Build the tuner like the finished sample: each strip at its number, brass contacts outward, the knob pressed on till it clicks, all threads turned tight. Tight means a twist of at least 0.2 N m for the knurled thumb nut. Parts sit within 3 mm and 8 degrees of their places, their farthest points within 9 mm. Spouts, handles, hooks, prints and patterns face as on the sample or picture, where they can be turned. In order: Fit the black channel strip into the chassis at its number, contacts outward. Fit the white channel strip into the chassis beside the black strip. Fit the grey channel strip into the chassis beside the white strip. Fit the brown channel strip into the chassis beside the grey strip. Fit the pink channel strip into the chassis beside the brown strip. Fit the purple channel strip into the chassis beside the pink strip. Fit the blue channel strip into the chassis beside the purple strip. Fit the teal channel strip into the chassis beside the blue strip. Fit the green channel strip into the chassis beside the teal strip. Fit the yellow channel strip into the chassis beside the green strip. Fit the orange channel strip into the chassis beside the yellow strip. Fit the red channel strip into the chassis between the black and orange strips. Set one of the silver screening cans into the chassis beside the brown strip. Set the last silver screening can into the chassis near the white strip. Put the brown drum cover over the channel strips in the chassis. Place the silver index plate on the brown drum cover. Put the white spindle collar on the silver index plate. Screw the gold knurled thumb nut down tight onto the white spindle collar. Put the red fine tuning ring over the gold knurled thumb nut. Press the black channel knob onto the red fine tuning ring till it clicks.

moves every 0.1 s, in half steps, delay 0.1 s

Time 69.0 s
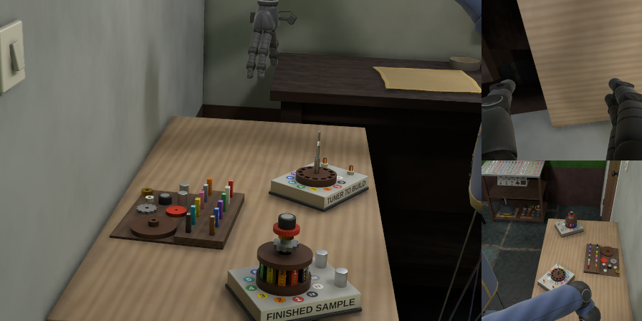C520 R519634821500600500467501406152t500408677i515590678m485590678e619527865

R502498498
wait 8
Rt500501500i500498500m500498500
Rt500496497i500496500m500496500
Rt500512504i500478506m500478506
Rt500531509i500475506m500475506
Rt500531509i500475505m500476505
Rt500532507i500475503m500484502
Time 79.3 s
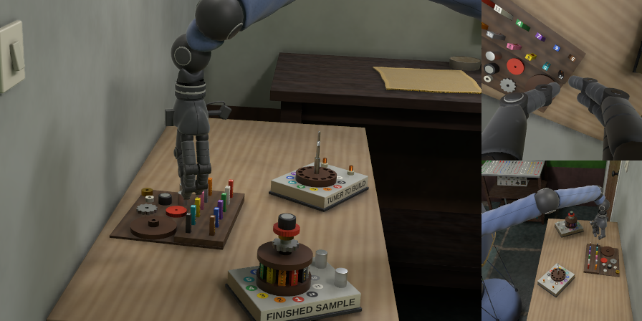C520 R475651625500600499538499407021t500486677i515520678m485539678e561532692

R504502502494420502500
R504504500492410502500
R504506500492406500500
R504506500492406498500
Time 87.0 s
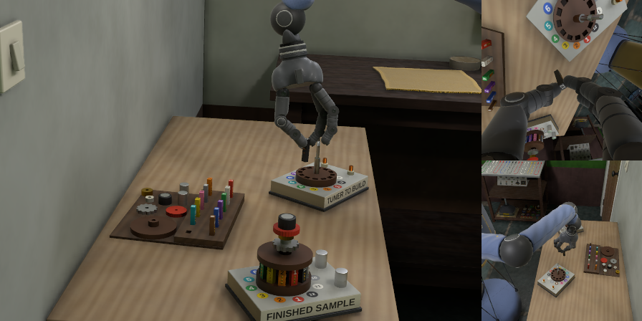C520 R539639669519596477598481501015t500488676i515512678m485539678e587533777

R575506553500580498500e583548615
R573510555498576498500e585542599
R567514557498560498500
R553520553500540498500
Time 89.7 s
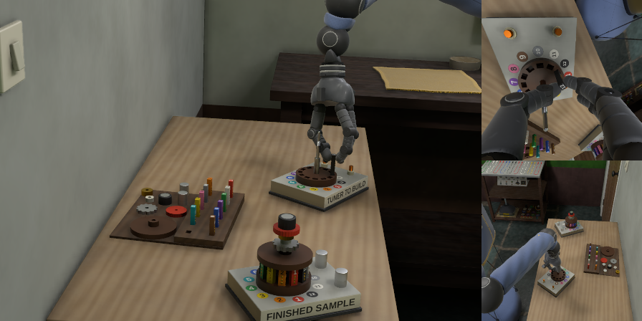C520 R555656692503596471570477432015t500488676i515512678m485539678e609551807

R502512498
hold
hold
R502498498t500500501i500498499
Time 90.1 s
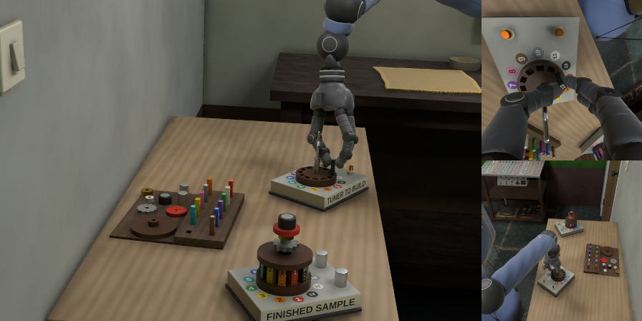C520 R555659692503596471570477432015t500488676i515512678m485539678e608553807

Ri500497499
Rt500497501i500503499
Rt500496501i500503500
Rt500495500i500503500
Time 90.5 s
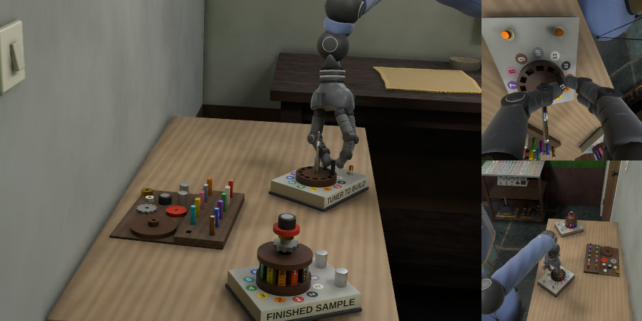C520 R555659692503596471570478432017t500487677i515513678m485539678e609553808

Ri500503499
Rt500496499i500504500
Ri500505500
Rt500497501
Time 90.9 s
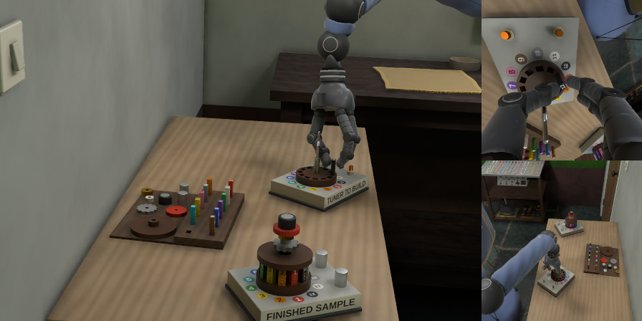C520 R555659692503596471570478432020t500485676i515516678m485539678e609553808

Rt500499502
Rt500502501
Rt500504500
Rt500504500
Rt500502501
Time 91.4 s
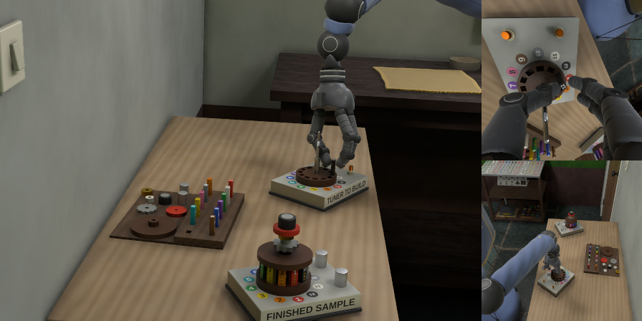C520 R555659692503596471570478432020t500487676i515520678m485539678e609553808

Rt500499501
Rt500497500
R502490498t500496500
R502480498t500496499
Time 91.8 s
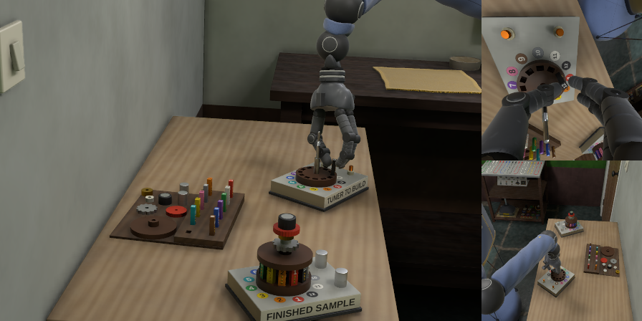C520 R555659692503596471570478432019t500488677i515520678m485539678e609553808

R506464500500498500500t500496499
R516444502500494500500t500499500e520474506
R522434498502484500500t500501501
R522436488502468500500
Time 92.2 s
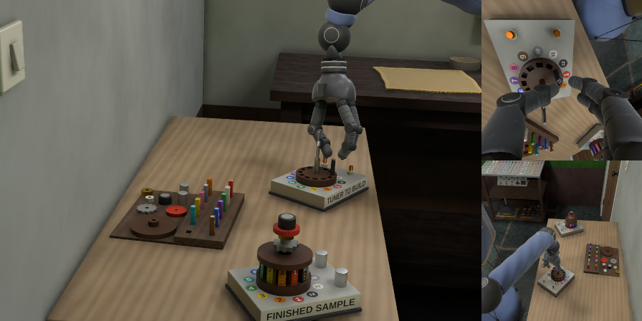C520 R556651692503596471571477433023t500484676i515520678m485539678e611549808

R506448478500450500500
R486462468500438500500e457462451
R466476462500430500500e439456429
R454488461500422500500e429456413
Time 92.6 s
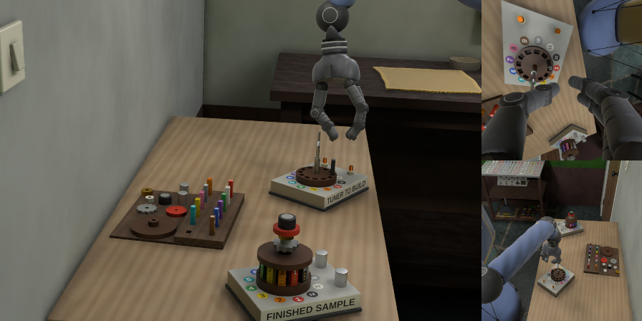C520 R558641689510596473587478456022t500486677i515520678m485539678e607541802

R446496463500416500500e425456399
R444500467500416500500e427456389
R446502469498418502500e435456383
R446506471498418502500e441458379
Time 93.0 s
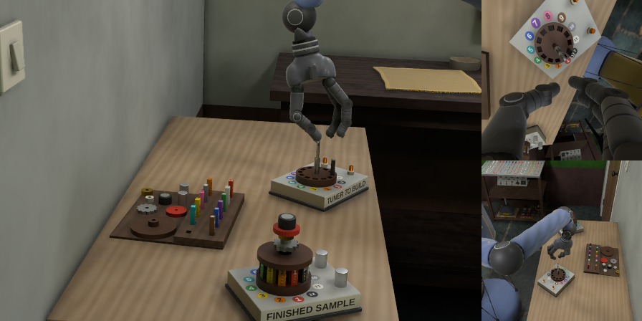C520 R546639681526595485595477520022t500486677i515520678m485539678e590531780

R444506473500418502500e446458373
R442508473500416502500e452460367
R442510473498414502500e460462362
R442512475500412500500
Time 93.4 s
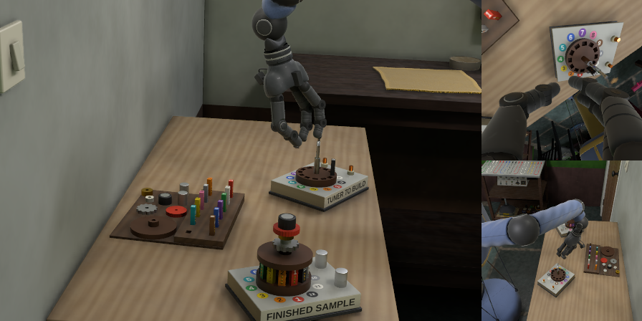C520 R533641676531595501565478572022t500486677i515520678m485539678e578521752

R440512477500412502500
R440514477500410502500
R442518479500410500500
R442520477500408500500e495484398
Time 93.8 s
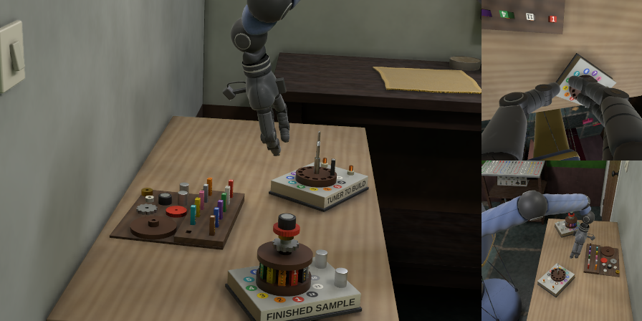C520 R519645672525595519506479598022t500486677i515520678m485539678e573514724

R442520479498410502500e499486414
R444524481500414502500e495500438
R444530481500420502500e484526466
R454540485500442500500e478538482
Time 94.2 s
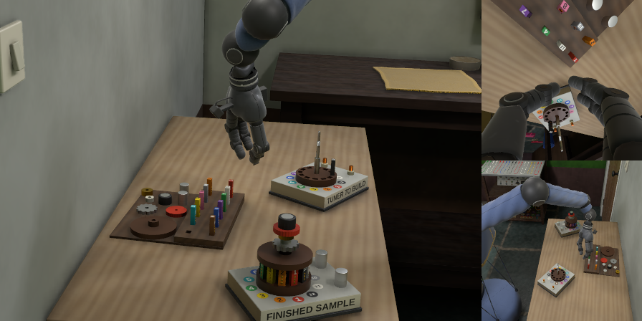C520 R507649668512595530450480584022t500486677i515520678m485539678e572511705

R466548488500466502500e478538484
R482540492500486502500
R496526494500496502500
R502510498
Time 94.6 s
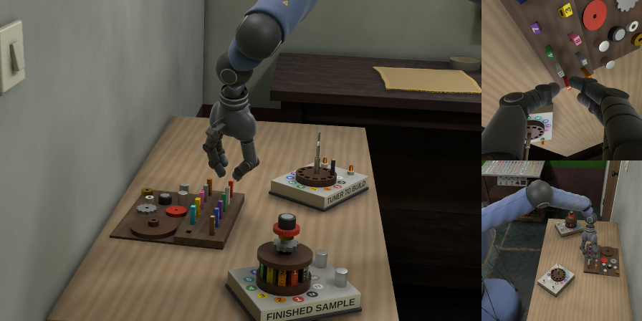C520 R497659666501595532422481560021t500486677i515520678m485539678e568518701

hold
hold
R502500498
hold
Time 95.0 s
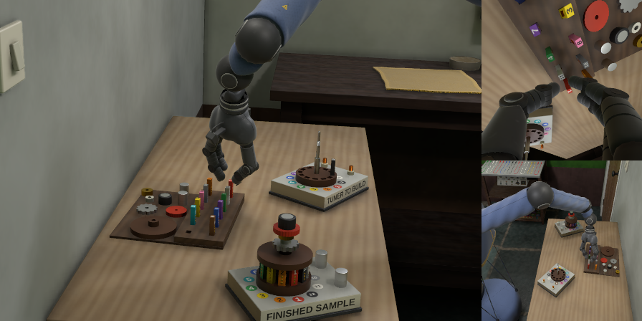C520 R497660666501595532423480560021t500486677i515520678m485539678e567519701

hold
R500504498
R500514498
R498522498
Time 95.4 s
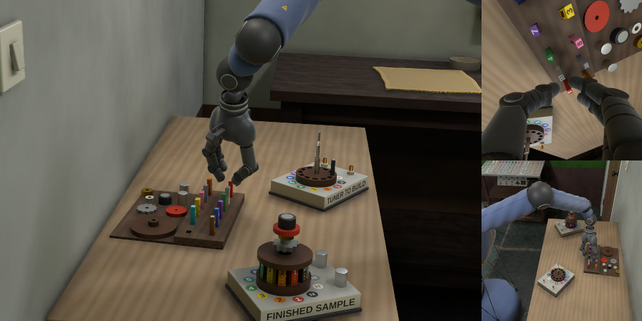C520 R497661665500595532423480560021t500486677i515520678m485539678e567519701

R498524498498500500500
R500518498
R502512500
hold
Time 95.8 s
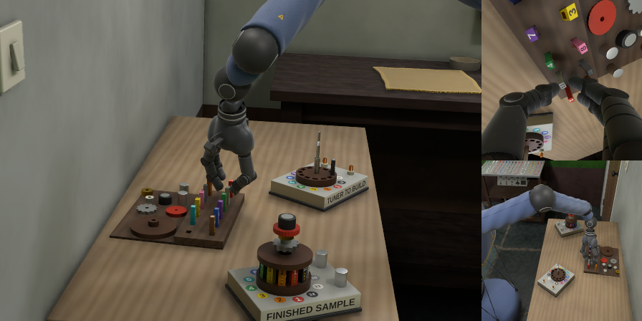C520 R496666665501595531422481560021t500486677i515520678m485539678e565523701

R502500498
hold
hold
Rt500502500i500497501
hold
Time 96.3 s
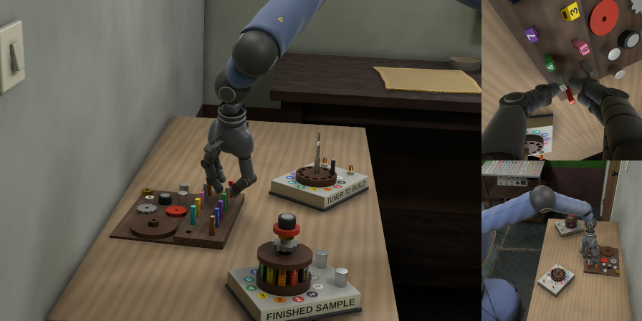C520 R496668665501595531422481560021t500486677i515520678m485539678e565524701

Ri500497501
Ri500496500
Ri500495499
Ri500495499
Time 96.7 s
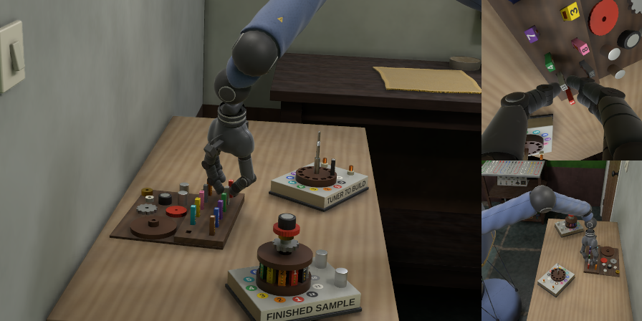C520 R496667665501595531423481560018t500488677i515516679m485539678e565524701

Ri500495499
Ri500495499
Rt500501499i500495499
Rt500502499i500494499
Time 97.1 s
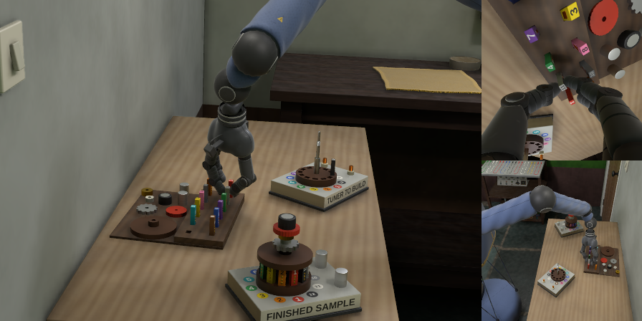C520 R496667665501595531423481560016t500487677i515513679m485539678e565524701

Rt500503498i500494498
Rt500504498i500494498
R502496498t500505498
R502486498
R502472498
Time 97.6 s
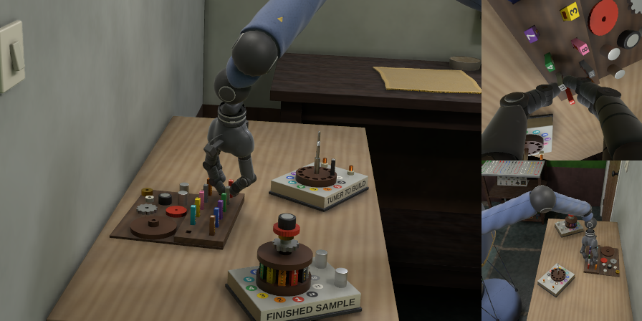C520 R496667665501595531423481560015t500487676i515511679m485539678e565524701

R506452500
R512438506
R528438520
R546448535500502500500
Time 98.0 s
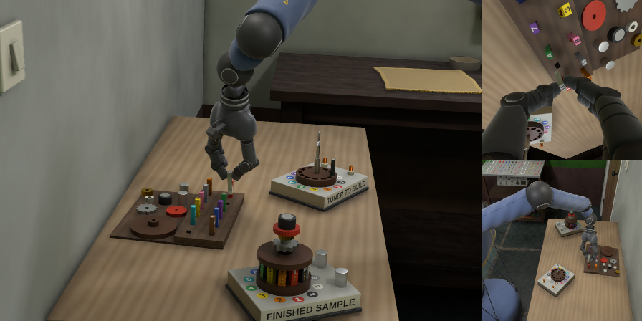C520 R497658666500595531423481560015t500488676i515511679m485539678e568517703

R561458551500518500500
R571466563500538498500
R565478561500564498500
R555484551502584498500e501518568
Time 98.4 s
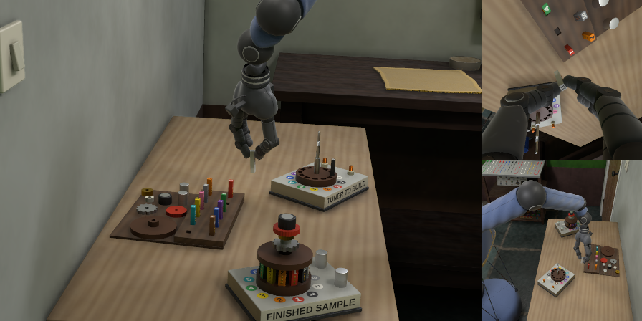C520 R511649679506595530436480574015t500488676i515511679m485539678e574509717

R551488547502592498500e499528574
R549488545500594498500e505534592
R551488545500596498500e511538608
R553490547500594498500e519542618
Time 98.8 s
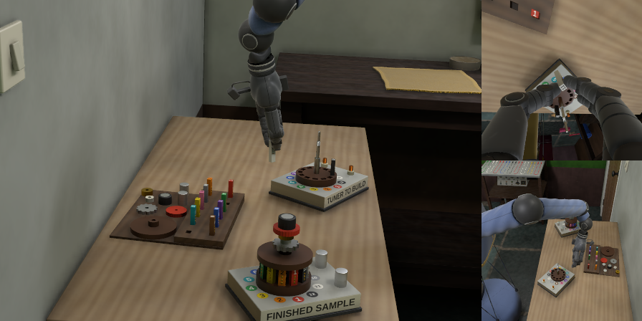C520 R522646689523595519498481598015t500488676i515511679m485539678e577513736

R555492545500592498500e530544626
R555494541500592498500
R552492537500590498500
R554494537500586498500
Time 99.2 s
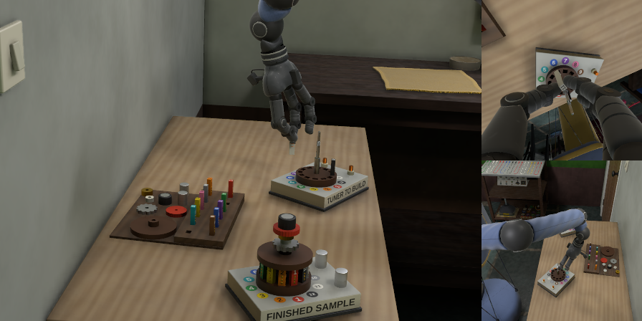C520 R534645698530595500561481577015t500488676i515511679m485539678e585521764

R558498531500584498500e568554625
R560498525500584500500e577554621
R560502515500582500500e579558611
R560510503500580498500e573560597
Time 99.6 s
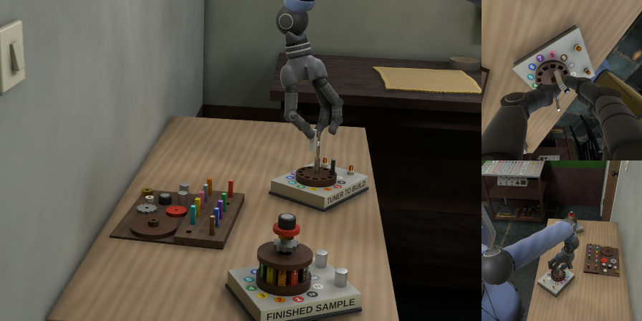C520 R545645704525596484593481532015t500488676i515511679m485539678e600533792

R552518485500566498500e551552567
R538526468500546500500e522540536
R522526462498526500500e500528510
R512520470
